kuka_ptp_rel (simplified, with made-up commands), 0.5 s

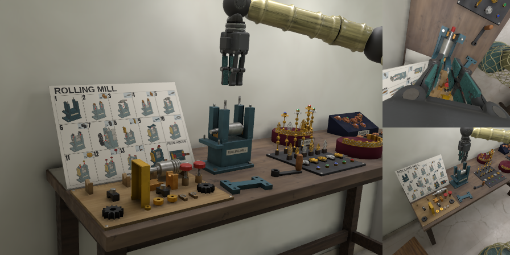R joints 120 62 75 92 105 101 -33, 737 -469 282, 0 1 -100, -88 47 0, 21. Torso joints 542. Base. Camera 369 740 400, 37 -90 -22, -92 -39 4

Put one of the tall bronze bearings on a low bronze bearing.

PTP_REL {A1 -4.58, A2 -6.34, A3 1.94, A4 2.35, A5 0.08, A6 -3.83, A7 -20.36}
